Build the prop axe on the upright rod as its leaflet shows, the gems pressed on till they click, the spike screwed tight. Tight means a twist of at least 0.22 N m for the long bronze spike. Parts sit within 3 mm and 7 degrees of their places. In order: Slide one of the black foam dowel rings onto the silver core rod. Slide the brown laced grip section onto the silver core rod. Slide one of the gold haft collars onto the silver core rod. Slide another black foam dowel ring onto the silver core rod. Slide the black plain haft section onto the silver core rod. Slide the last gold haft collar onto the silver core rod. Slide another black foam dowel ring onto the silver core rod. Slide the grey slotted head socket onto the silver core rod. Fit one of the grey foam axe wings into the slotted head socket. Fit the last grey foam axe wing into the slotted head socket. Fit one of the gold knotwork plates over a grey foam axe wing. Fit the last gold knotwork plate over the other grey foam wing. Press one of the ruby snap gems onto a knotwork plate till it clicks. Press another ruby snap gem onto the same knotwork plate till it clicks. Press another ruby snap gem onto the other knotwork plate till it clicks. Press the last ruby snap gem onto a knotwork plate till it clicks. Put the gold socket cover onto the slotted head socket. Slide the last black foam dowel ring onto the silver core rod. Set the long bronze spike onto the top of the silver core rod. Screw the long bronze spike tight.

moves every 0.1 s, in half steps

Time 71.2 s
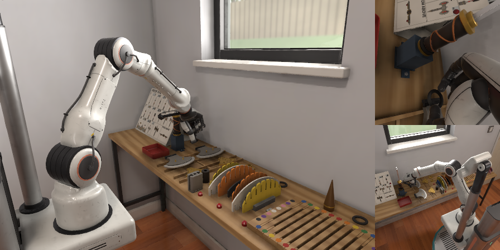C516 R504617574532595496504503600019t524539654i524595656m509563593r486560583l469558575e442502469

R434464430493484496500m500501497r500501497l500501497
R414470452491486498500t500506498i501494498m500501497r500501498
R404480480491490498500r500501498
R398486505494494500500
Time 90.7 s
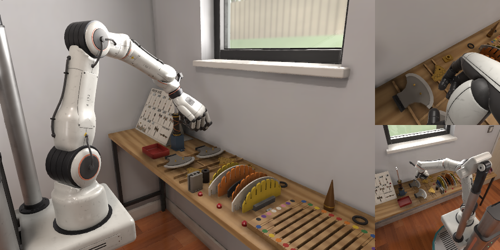C516 R504593552497591540587523456028t523532655i524601656m509562605r486557594l469555584e430491451

R517514459495536506500
R516514461495536506500
R516516461495536506500
R516516463495536506500
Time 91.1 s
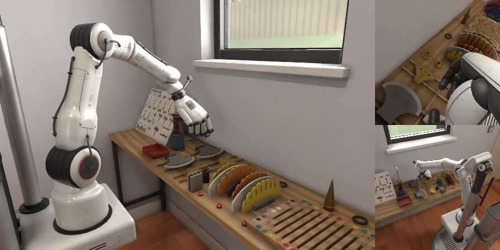C516 R508597543503593538570525433028t523532655i524601656m509562606r486557594l469555584e432492454

R512516465496538505500
R509518465496538505500
R509516465496538505500
R509516465493538505500
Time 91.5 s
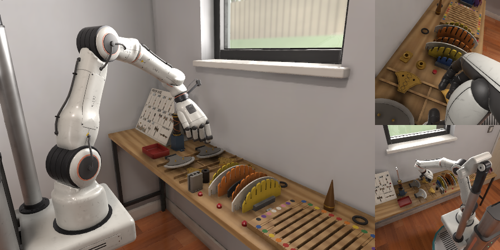C516 R511601536510594533547525415028t523532655i524601656m509562606r486557594l469555584e435494458

R506518466493536505500
R503518469496536505500
R503518469496538505500
R503516469496536505500
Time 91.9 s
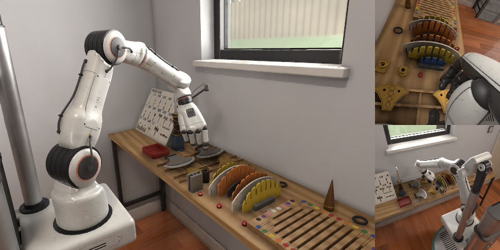C516 R512605528516595526520523405028t523532655i524601656m509562606r486557594l469555584e439497462

R501516469496536505500
R499516470496538505500
R499516470496538505500
R501516472496536505500
